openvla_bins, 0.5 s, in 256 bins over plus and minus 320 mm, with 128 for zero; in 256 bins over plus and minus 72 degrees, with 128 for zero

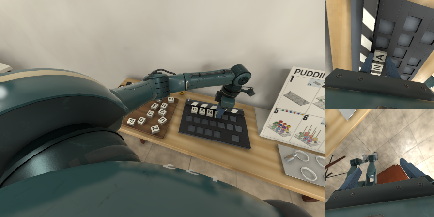R 409 246 128, 0 67 74, 71 52 -47, 110. L 272 18 617, -2 66 75, -28 71 -64, 36. Base. Head 45 47. Camera 507, 0 -68 -74

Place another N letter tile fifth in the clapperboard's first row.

128 128 128 128 128 128 255 105 111 124 127 149 152 98 128 128 128 128 128
